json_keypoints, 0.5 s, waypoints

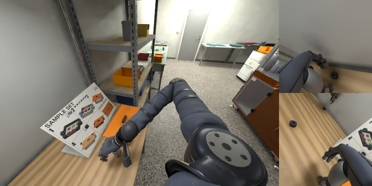R 354 -76 92, 1 -1 -100, 53 85 0, 46, tips 15 16 125, 24 77 126, 6 77 125, -10 40 66, -22 39 59. L 516 439 108, 0 0 -100, -29 -96 0, 46, tips 15 -16 124, 24 -77 126, 6 -78 125, -10 -40 66, -21 -39 59. Base. Head -41 36. Camera 117 -57 638, 61 -52 -59, -65 -76 0
{"right": {"points": [353.3, -74.9, 212.4, 337.0, -103.8, 92.6, 371.9, -48.3, 92.4], "thumb": [15.1, 16.5, 124.5], "index": [23.5, 77.1, 125.6], "middle": [6.5, 77.0, 125.4], "ring": [-9.9, 40.0, 66.1], "little": [-21.7, 39.1, 59.5]}, "left": {"points": [515.7, 439.4, 228.3, 506.5, 407.4, 108.4, 525.4, 470.8, 108.2], "thumb": [14.9, -16.3, 124.1], "index": [23.6, -77.4, 125.6], "middle": [6.4, -77.5, 125.5], "ring": [-9.7, -40.0, 66.1], "little": [-21.0, -38.6, 59.3]}, "base": [0.0, 0.0, 0.000], "head": [-0.707, 0.630]}

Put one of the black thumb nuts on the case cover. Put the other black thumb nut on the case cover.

{"right": {"points": [298.1, 61.5, 217.8, 289.8, 29.8, 97.7, 308.4, 93.2, 97.9], "thumb": [15.4, 15.9, 124.5], "index": [23.5, 77.7, 125.6], "middle": [6.5, 77.1, 125.4], "ring": [-9.9, 40.0, 66.3], "little": [-21.4, 39.7, 59.2]}, "left": {"points": [509.8, 474.8, 189.4, 506.5, 441.8, 69.4, 512.9, 507.9, 69.4], "thumb": [15.0, -16.0, 124.1], "middle": [6.4, -77.6, 125.5], "ring": [-9.8, -40.0, 65.9], "little": [-20.7, -38.6, 59.3]}, "base": [-0.2, 0.0, -0.001]}
